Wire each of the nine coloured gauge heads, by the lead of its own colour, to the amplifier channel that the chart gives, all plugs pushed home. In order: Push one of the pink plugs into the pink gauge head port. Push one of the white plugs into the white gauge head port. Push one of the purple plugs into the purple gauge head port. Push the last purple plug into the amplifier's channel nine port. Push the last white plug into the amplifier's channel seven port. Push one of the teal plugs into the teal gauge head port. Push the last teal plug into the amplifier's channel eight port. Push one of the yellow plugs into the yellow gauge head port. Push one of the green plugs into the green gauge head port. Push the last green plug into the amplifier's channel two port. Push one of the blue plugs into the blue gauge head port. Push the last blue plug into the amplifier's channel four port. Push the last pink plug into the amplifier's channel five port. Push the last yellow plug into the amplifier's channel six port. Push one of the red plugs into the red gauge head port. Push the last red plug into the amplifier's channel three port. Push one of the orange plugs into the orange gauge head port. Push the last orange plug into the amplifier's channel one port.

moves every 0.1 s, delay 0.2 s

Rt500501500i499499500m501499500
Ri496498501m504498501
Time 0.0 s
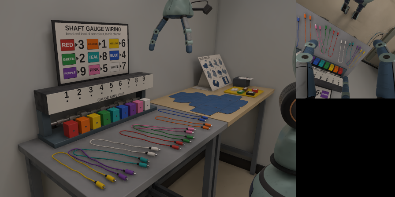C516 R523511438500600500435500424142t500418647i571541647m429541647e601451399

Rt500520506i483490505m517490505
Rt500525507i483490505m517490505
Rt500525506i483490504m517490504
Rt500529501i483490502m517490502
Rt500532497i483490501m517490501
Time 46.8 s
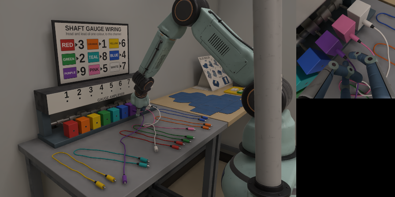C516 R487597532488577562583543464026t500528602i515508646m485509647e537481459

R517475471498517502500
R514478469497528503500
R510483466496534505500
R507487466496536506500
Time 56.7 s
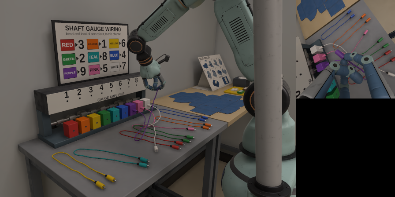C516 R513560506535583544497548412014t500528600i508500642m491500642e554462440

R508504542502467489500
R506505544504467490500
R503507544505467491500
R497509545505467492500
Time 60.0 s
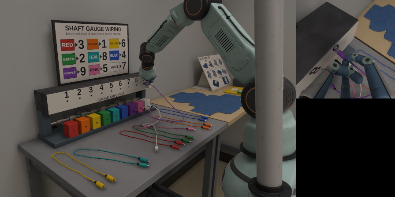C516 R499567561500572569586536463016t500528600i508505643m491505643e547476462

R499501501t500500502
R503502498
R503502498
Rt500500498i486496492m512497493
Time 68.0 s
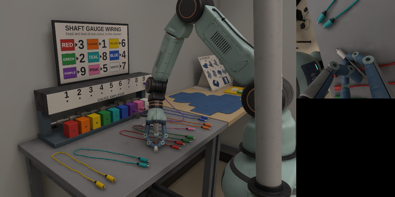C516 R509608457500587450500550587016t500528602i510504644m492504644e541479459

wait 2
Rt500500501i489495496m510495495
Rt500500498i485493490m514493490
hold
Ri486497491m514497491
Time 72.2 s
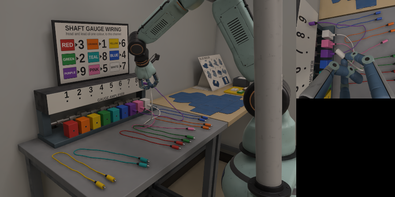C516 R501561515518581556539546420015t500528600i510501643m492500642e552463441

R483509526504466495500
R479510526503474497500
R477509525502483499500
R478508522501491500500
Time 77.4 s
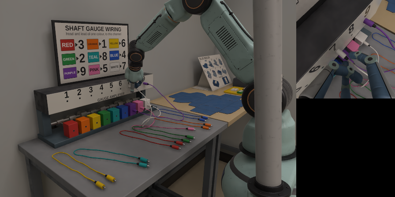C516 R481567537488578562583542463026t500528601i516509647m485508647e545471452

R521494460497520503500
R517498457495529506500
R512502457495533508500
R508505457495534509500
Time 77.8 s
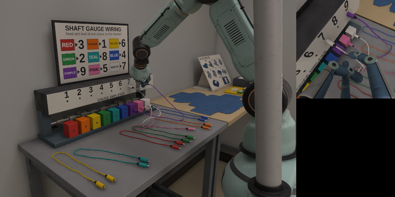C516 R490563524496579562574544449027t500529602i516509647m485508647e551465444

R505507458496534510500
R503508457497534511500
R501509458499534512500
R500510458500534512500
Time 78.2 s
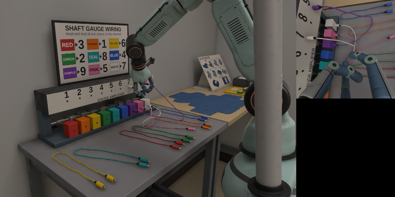C516 R495565506513583554534547419027t500529602i515509647m485508647e551463439

R498512458501535511500
R497512458502535510500
R496513458503535508500
R495514458503534505500
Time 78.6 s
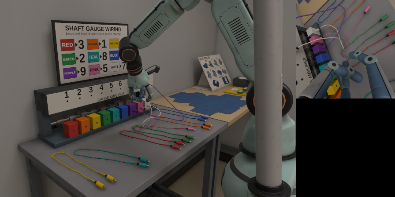C516 R496569488522586545483549415027t500529602i515509647m485508647e548464435

R494515457503535503500
R494516457502535502500
R493517457500535501500
R492519457499535500500
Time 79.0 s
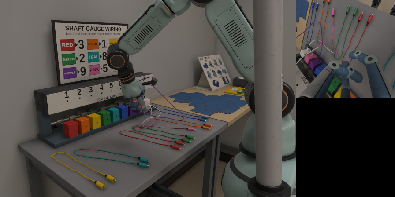C516 R494574469535587535440550438027t500529602i515509647m485508647e540468433

R492520457499535500500
R492521457499534500500
R492524455499534500500
R492526457499533500500
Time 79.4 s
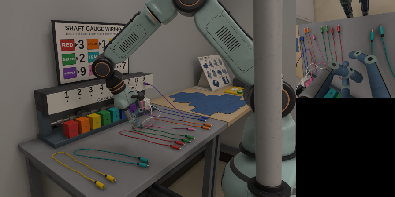C516 R492582450548587514417550476026t500529602i515509647m485508647e530474431

R493526464499529500500
R495526470499523500500
R497525478499515501500
R499521487499507501500
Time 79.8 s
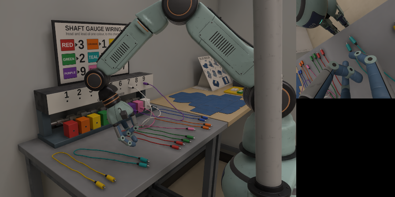C516 R489592432549586491415550516027t500529602i515509647m485508647e523481431

R500512494
hold
hold
R504504500500502500500
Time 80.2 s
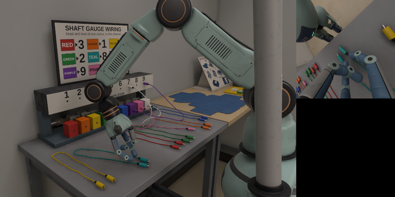C516 R489601425547587484418550528026t500529602i515509647m485508647e520485430

R508508500500503500500
R508510499
R507510498500501500500
R505509498
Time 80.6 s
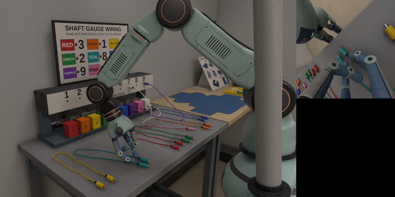C516 R490603425547587483419550530027t500529602i515509647m485508647e520485431

R502508499
R501507499
R500507500
R500505500
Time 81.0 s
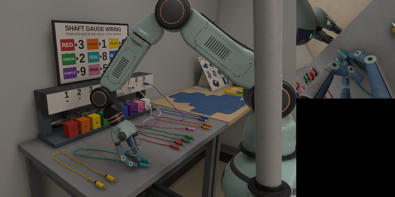C516 R492606424547587482419550530027t500529602i515509647m485508647e519486431

Ri500503501m500503501
Ri500506502m500506502
Ri500508503m499508503
Ri490501500m510501500
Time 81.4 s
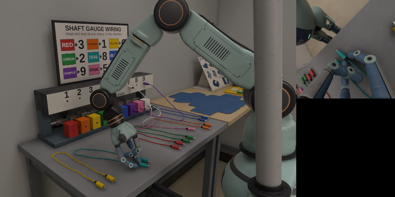C516 R492608424547587482419550530024t500529602i515506646m485506646e518487431

Ri484494491m516494491
Ri487495492m514495492
Ri491498495m508498495
Ri492501497m507501497
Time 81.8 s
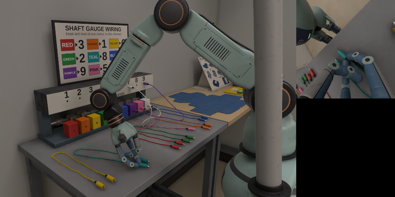C516 R492608424547587482419550530019t500529602i510506646m490506646e518487431

hold
Rt500500499i492500496
Rm509499495
hold
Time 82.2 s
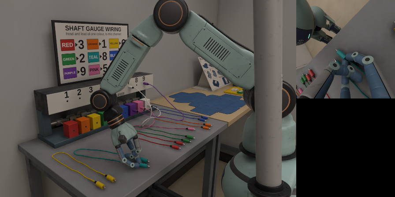C516 R493609424547587482419550530016t500529602i509504644m491504644e518487431

hold
hold
Rt500500501i489495495m511495495
Rt500499498i486493490m514493490
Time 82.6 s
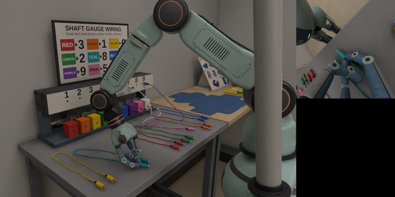C516 R492609424547587482419550530016t500529601i509504644m491503643e518487431

hold
Ri486497491m514497491
Ri487500494m513500493
Rt500500501
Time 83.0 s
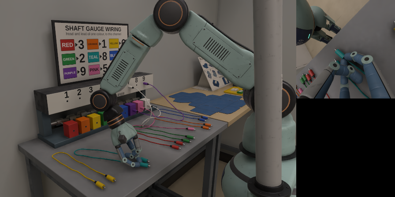C516 R492609424547587482419550530014t500528600i509500642m492500642e518487431

hold
hold
hold
R499491501
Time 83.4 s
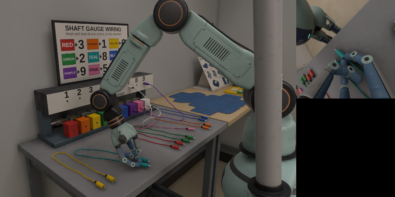C516 R492609424547587482419550530014t500528600i509500642m492499642e518487431

R497480503
R495469506500496500500
R493459508500492500500
R492452511500485500500
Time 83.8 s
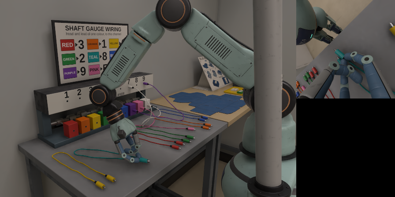C516 R492605425547587482419550530014t500527600i509500642m492500642e520485431

R491447515500479500500
R490448518500475499500
R491451520500473499500
R492453522500471499500
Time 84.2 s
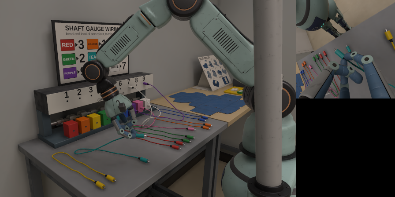C516 R488584430549587492414549513014t500528600i509500642m492500642e527477429

R493456525501470500500
R495461527501470500500
R497464529501468499500
R499471530501467499500
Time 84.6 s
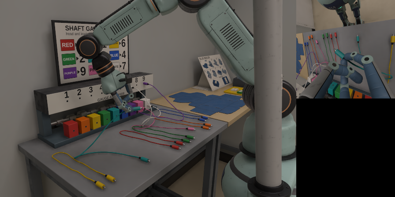C516 R484562442546587516417549472014t500528600i509500642m492500642e533471427

R501478531500467499500
R503485534499467499500
R504493535498467497500
R505502534498467495500
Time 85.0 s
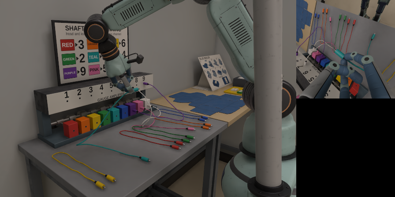C516 R484550456534587536441549436014t500528600i509500642m492500642e542465426

R506510532498468493500
R506517530498468491500
R505523530498468490500
R504528528499469489500
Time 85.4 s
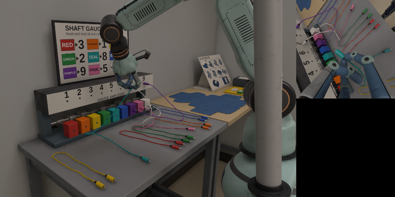C516 R486552471522586546483550415014t500528600i509500642m492500642e549461428

R502532526501470489500
R500535524502470489500
R499539524503470489500
R496541524504471491500
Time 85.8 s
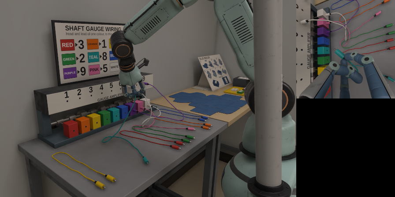C516 R486564483513583554531548418014t500528600i509500643m492500642e549462431

R493544525505471492500
R488545525505472493500
R484545525505474495500
R481539524503483498500
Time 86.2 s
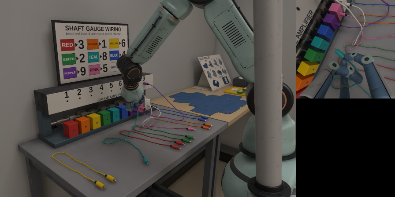C516 R484579493501579561565546439014t500528600i509500643m492500642e542467436

R479532522501491500500
R481522519
R485513514500499501500
R491505508
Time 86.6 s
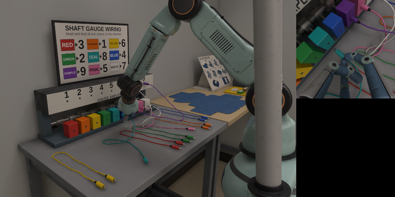C516 R475596504489577563581544462014t500528600i509500643m492500642e532478444

hold
hold
hold
R497501502500500499500
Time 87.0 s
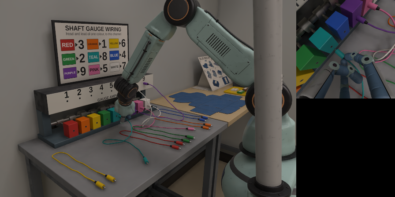C516 R472599507488577563581544462014t500528600i509500643m492500642e528482447

R494502504499501499500
R494501504
R495500503
R496500503
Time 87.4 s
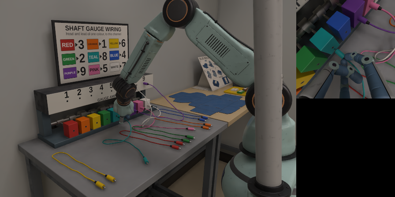C516 R470599508489577563581543461014t500528600i509500643m492500642e528483447

R496500503
hold
hold
hold
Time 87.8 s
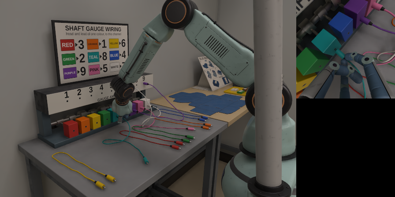C516 R468599509489577563581543461014t500528600i509501643m492500642e527484448

R497499503
R495497505
R494497506
R493498506
R492500507
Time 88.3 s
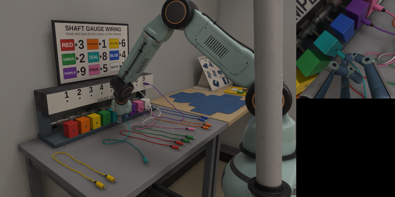C516 R467598510489577563581543461015t500528600i508503643m492503642e527484448

R492500507
Rt500501502
Rt500500499
R500502501i487492492
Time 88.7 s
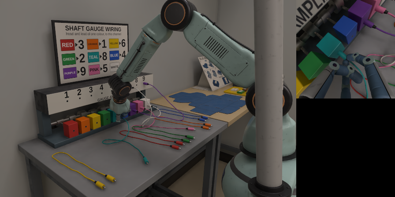C516 R466598511490577563581543460016t500527600i508506644m492506643e526485448

R504502499
R503502499
Ri488497493m513497492
hold
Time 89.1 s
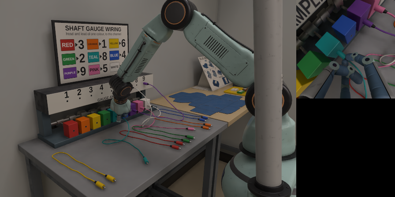C516 R467598511489577563581543461015t500528599i508503643m491503642e526485448

hold
Rt500501502i506504500m494504500
Rt500501503i507504499m493504499
Ri507504499m493504499
Rt500499499i509505502m491506502
Rt500499498i503503504m496504504
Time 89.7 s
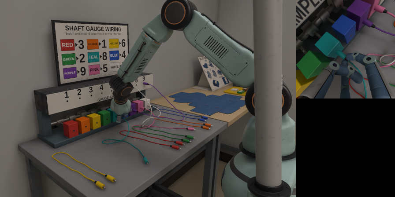C516 R467598511489577563581543461017t500528601i510503642m490503641e526485448

Ri499501503m502501503
Rt500500499i497500502m504499502
Rm503500502
Rt500500501i499500501m501500502
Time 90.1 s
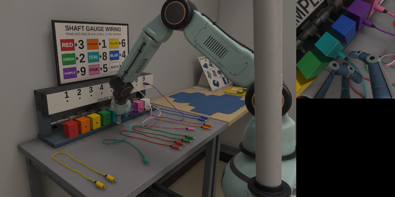C516 R467598511489577563581543461029t500528600i518509645m482509644e526485448

hold
Rt500500502
Rt500501502
R501499499
R505494496
R511487490
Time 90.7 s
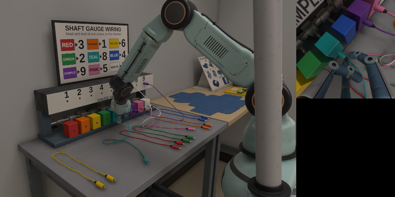C516 R467598511489577563581543461026t500528602i516508646m485509647e526485448

R518478483500501500500
R523472475499503501500
R527470465496507503500
R529472458495511504500
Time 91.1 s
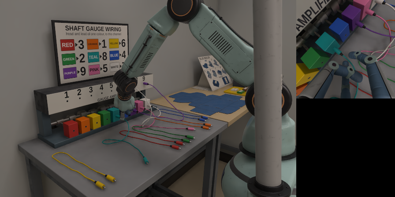C516 R471593507489577563581544461026t500529603i515508646m485508647e531479445

R528476450494514506500
R525483447493515507500
R522490443493516508500
R520497441494516508500
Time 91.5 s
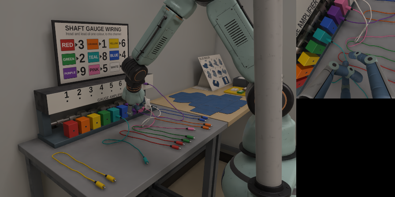C516 R485580486492581559569547445026t500529603i515508646m485508647e544466435

R517502441494516508500
R515507440495516508500
R512513440496516509500
R510517441496516509500
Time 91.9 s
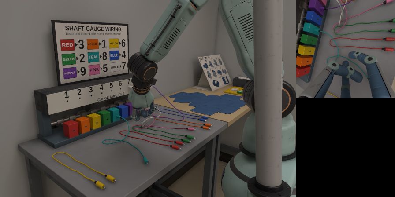C516 R493578464494584554550549429026t500529603i515508646m485508647e553460426

R509523441496515509500
R507527445497514508500
R505531453497512507500
R502531466498509506500
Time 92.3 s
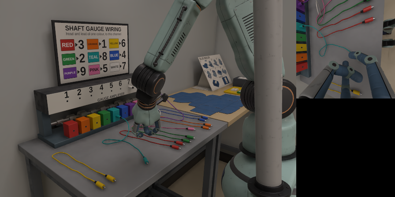C516 R498585439495586551526551418026t500529603i515508646m485508647e550460419

R501528480498506503500
R501523490499503501500
R501512496
R500504499
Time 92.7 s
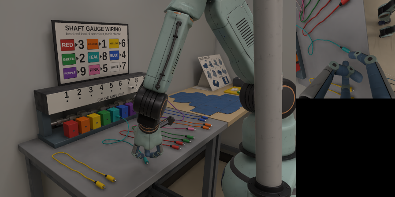C516 R499599423495586550509551414026t500529603i515508646m485508647e538467410

hold
hold
R502502502499494500500
R503503504500489500500
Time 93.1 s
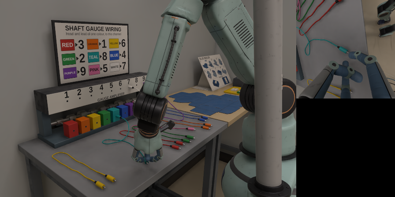C516 R499601422495586550509550414026t500529603i515508646m485508647e535469409

R504504504500487501500
R503505504500488501500
R501507506500493500500
R499509507
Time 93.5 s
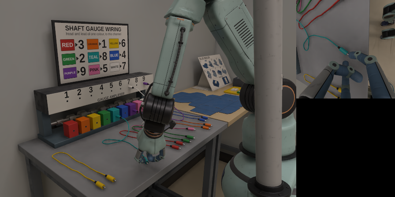C516 R501603424487587548522550416026t500529603i515508646m485508647e536468410

R499509505
R499507502
R499507501
R500507500
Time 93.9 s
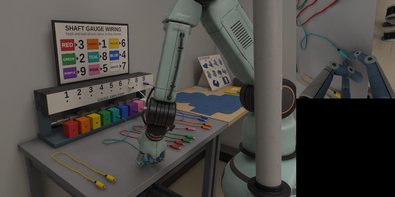C516 R500606426485587548525550417026t500529603i515508646m485508647e534470411

R500505500
Ri500504502m499504502
Ri500508503m498508503
Ri501511504m497511504
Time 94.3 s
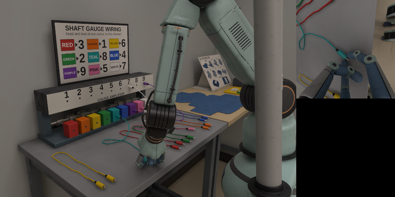C516 R500608426485587548525550417024t500529603i515505645m486505645e532471411

R500503501i490502500m509502501
Ri484495491m516495491
Rt500500499i486495491m515495491
Ri492497495m508499495
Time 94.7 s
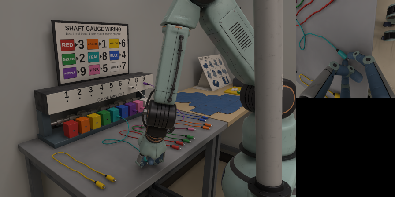C516 R500608426485587548525550417023t500529603i513506646m486506647e532471411

Ri491500496m507502497
Rt500500501i490499496
Ri490498495m508501497
hold
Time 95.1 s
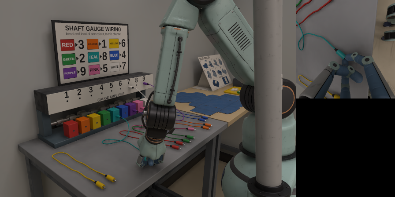C516 R500609426485587548525550417015t500529602i508504643m491503643e532471411

hold
hold
Rt500499498i486493490m514493490
hold
hold
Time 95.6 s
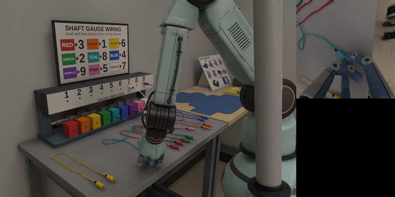C516 R500609426485587548525550417015t500529603i507504643m491504644e532471411

Rt500500501m511497493
hold
hold
hold
